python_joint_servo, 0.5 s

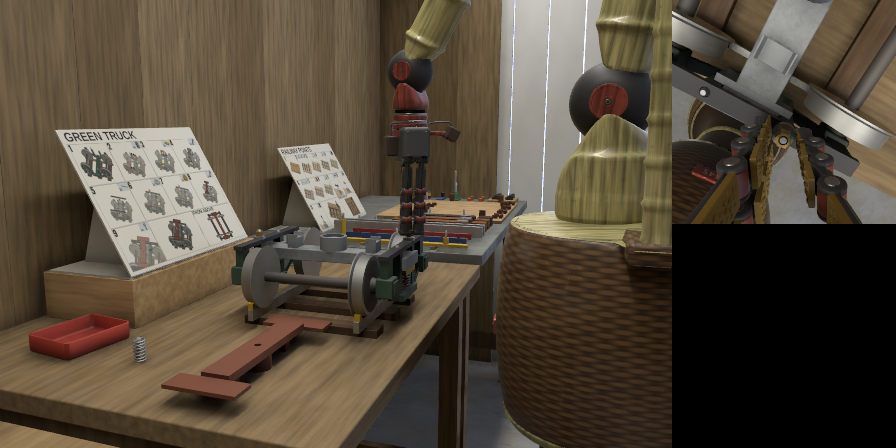R joints 8 -10 37 123 0 30 -39, 372 -45 175, 0 0 -100, 52 -85 0, 21. Torso joints 259. Base. Camera 62 1103 364, 37 -92 -16, -93 -37 -1
arm.servo_j([0.133, -0.174, 0.645, 2.148, -0.001, 0.519, -0.681])
arm.gripper.move(0.021)
torso.move(0.259)
base.move(0.000, 0.000, 0.000)

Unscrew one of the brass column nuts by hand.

arm.servo_j([0.133, -0.178, 0.649, 2.152, 0.001, 0.512, 0.519])
